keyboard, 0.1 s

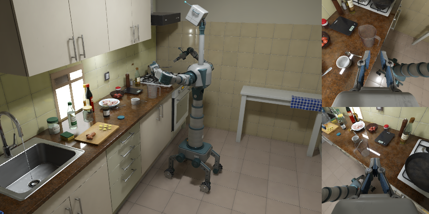R 156 657 2854, -82 50 -26, -25 10 96, 0. L -57 707 2415, 4 62 78, 100 -3 -3, 28. Base. Camera 1892, 0 40 92, 100 0 0

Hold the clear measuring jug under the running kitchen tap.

R> a9 f5 w9 i1 e4 L> d1 f17 w12 e3
